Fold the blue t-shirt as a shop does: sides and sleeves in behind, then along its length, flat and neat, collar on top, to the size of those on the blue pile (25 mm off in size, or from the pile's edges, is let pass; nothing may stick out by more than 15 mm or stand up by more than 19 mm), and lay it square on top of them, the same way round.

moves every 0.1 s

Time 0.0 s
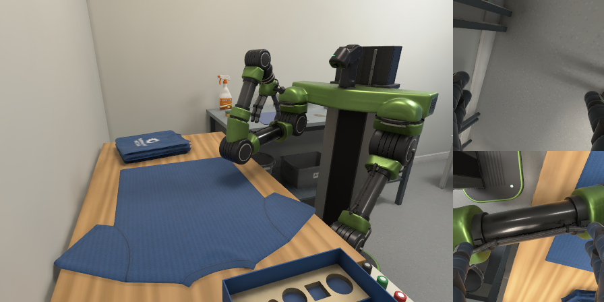C521 R543563516500600500424500435126t500425646i512574647m488574647e510588486 L525710363463588469567548557126t500575645i512426647m488426647e599647426

R501500501 L501499501
L500499507500501500500
L499500518499503501500
L500501528499504501500
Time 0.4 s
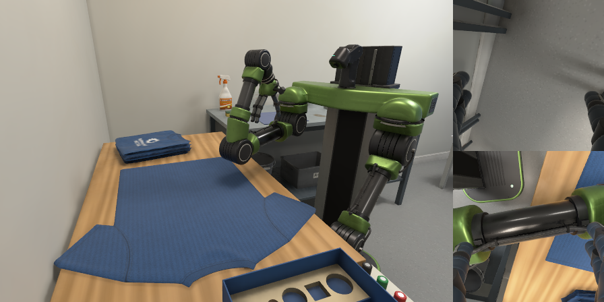C521 R543563516500600500424500435126t500425646i512574647m488574647e510588486 L524710366463588469568548556126t500575645i512426647m488426647e600648427

L504502533499504502500
L508502533499504502500
L513502532499503502500
L517503531498503502500
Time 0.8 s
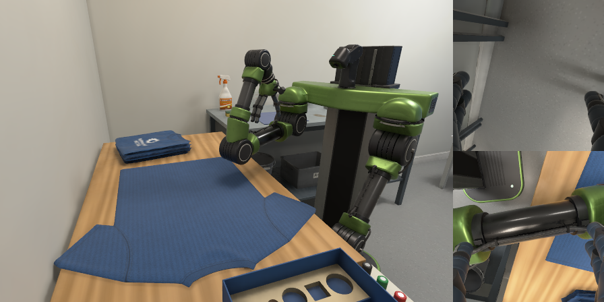C521 R543563516500600500424500435126t500425646i512574647m488574647e510588486 L527711376460586470569550552126t500575645i512426647m488426647e605655435

L520503531498503502500
L523503531
L526503530499502502500
L530504529499501502500
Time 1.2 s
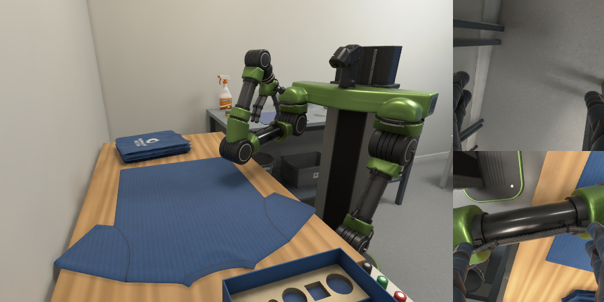C521 R543563516500600500424500435126t500425646i512574647m488574647e510588486 L534712385457585469569552550126t500575645i512426647m488426647e614662443

L533504528499501502500
L535505527499500502500
L537504527499500502500
L539505526499500502500
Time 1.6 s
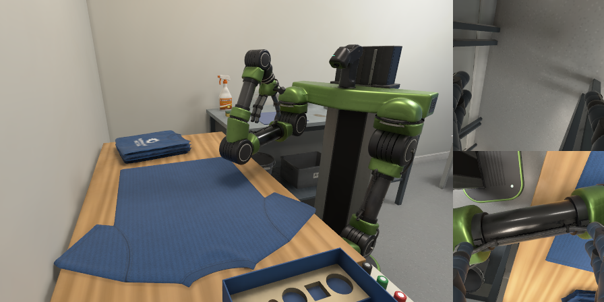C521 R543563516500600500424500435126t500425646i512574647m488574647e510588486 L544714393455584468568555549126t500575645i512426647m488426647e625668451

L541505526499500502500
L542504525499499501500
L543502525
L544500525499498500500
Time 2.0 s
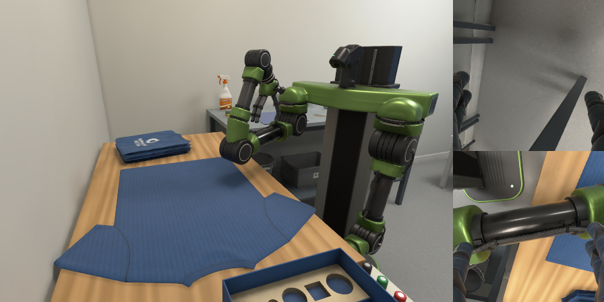C521 R543563516500600500424500435126t500425646i512574647m488574647e510588486 L557715401455583467567556549126t500575645i512426647m488426647e638672460

L545500524
L545500524500498500500
L545500524500498500500
L544500525500498500500
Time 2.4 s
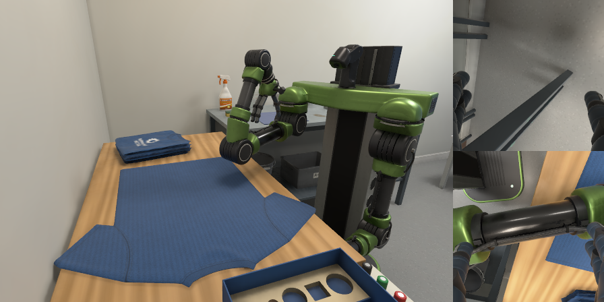C521 R543563516500600500424500435126t500425646i512574647m488574647e510588486 L571715409455583466566556550126t500575645i512426647m488426647e650672469

L543500525500498500500
L542500524501498499500
L541500524501498499500
L539500523501498499500
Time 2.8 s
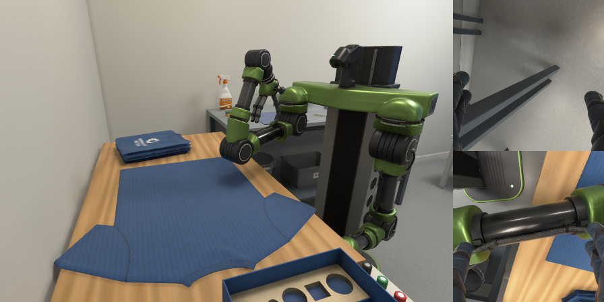C521 R543563516500600500424500435126t500425646i512574647m488574647e510588486 L584715416456583466565555552126t500575645i512426647m488426647e662671479

L537500523501498499500
L534500522501498499500
L532501521501498498500
L529501519
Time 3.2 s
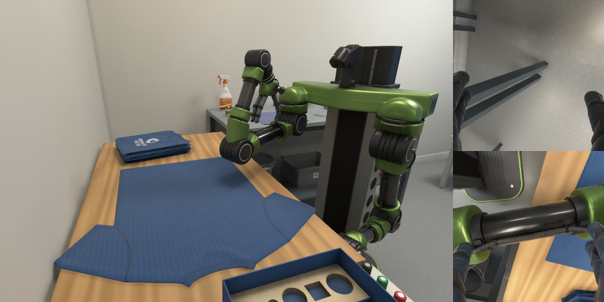C521 R543563516500600500424500435126t500425646i512574647m488574647e510588486 L594715423458584466565554553126t500575645i512426647m488426647e671667487

L527500517501498498500
L521500514
hold
hold
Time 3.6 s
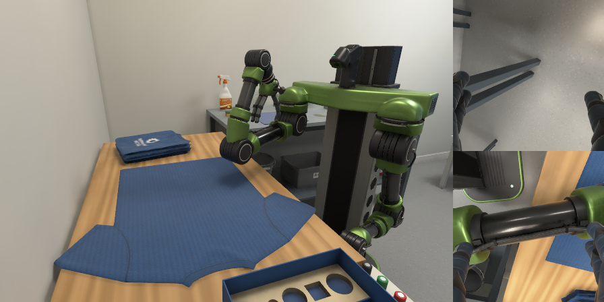C521 R543563516500600500424500435126t500425646i512574647m488574647e510588486 L600716427460585466565553555126t500575645i512426647m488426647e677665492

hold
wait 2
R501498501 L500499500
R501496501e500497500 L500496500e500497500
R501492501e500493500 L500492500e500493500
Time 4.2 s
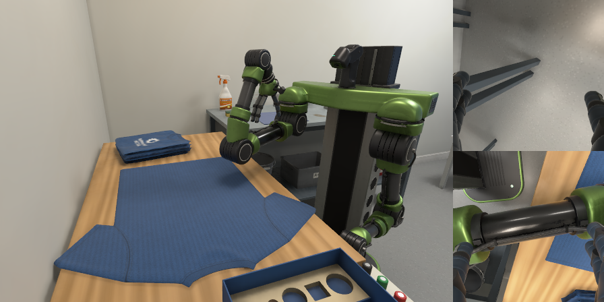C521 R543562516500600500424500435126t500425646i512574647m488574647e510588486 L600715427460585466565553555126t500575645i512426647m488426647e677664492

R500488500e500489500 L500488500e500488500
R500484501e500485500 L501484500e500483500
R500480501e500481500 L501480500e500479500
R501475501e500476500 L501475500e500475500
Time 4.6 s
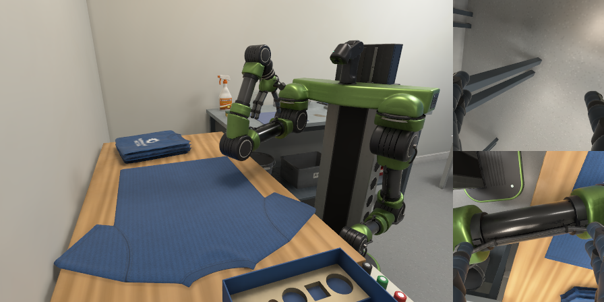C521 R543558516500600500424500435126t500425646i512574647m488574647e510583486 L600711427460585466565553555126t500575645i512426647m488426647e677660492

R501471501e500472500 L500471501e500472500
R501467500e500467500 L500467501e500470500
R501463500e500464499 L500463501e500470500
R501464501e500464500 L500464500e500470500
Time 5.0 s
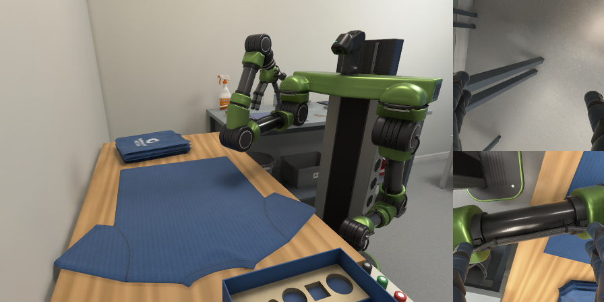C521 R543548516500600500424500435126t500425646i512574647m488574647e510574486 L600702427460585466565553555126t500575645i512426647m488426647e677651492

R501467501e500467500 L500466500e500470500
R501468501e500469500 L500468500e500470500
R501469501e500470500 L500469500e500470500
R501469501e500470500 L501469500e500470500
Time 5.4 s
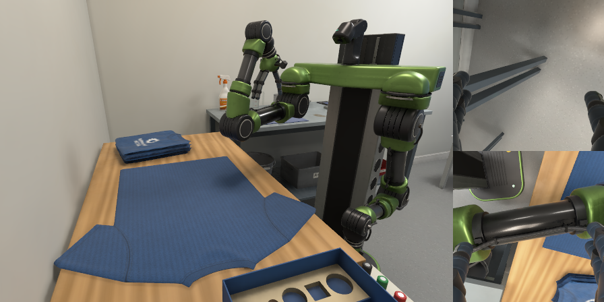C521 R543538516500600500424500435126t500425646i512574647m488574647e510564486 L600691427460585466565553555126t500575645i512426647m488426647e677642492

R501469501e500470500 L501469501e500470500
R501471501e500472500 L501471501e500470500
R500470501e500471500 L500470501e500470500
R500469501e500470500 L500469500e500470500
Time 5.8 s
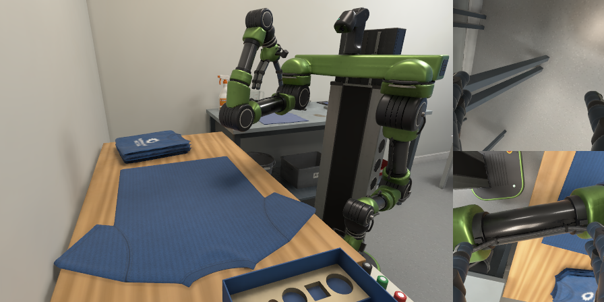C521 R543529516500600500424500435126t500425646i512574647m488574647e510554486 L600682427460585466565553555126t500575645i512426647m488426647e677632492

R501470501e500470500 L500469500e500470500
R501469501e500470500 L500469500e500470500
R501470501e500471500 L501470500e500470500
R501470500e500471500 L501470500e500470500
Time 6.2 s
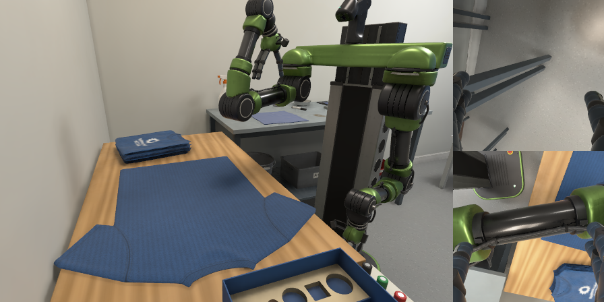C521 R543520516500600500424500435126t500425646i512574647m488574647e510545486 L600673427460585466565553555126t500575645i512426647m488426647e677623492

R501469500e500470500 L501469501e500470500
R501470501e500471500 L500470501e500470500
R501469501e500469500 L500469501e500470500
R501470501e500471500 L500470500e500470500
